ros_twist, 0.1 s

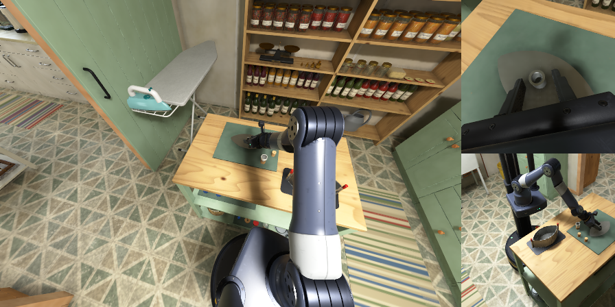R 575 389 841, 37 63 -68, 87 -50 0, 46. Base. Camera 5 191 1524, 51 29 -81, 49 -87 0

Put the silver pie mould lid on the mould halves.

twist: {linear: {x: 0.008, y: 0.017, z: -0.006}, angular: {x: 0.00, y: 0.00, z: 0.00}}
gripper: {position: 0.046}
cmd_vel: {linear: {x: 0.000, y: 0.000}, angular: {z: 0.00}}
